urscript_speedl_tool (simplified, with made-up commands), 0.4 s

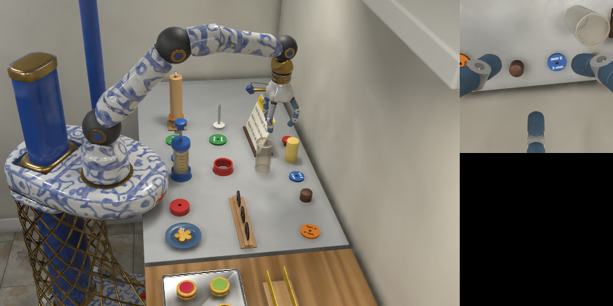R 186 897 1415, 0 100 0, 46 0 89, 71, tips 0 -43 147, 38 21 147, -38 21 147. Base. Camera 1165, 3 59 81, 100 -4 0

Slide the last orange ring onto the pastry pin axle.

speedl(in_tool([-0.029, -0.019, 0.003, 0.00, 0.00, 0.00]), a=5)
rq_move(128)
set_thumb([0.000, 0.000, 0.000])
set_index([0.000, 0.000, 0.000])
set_middle([0.000, 0.000, 0.000])
set_base([0.000, 0.000, 0.000])
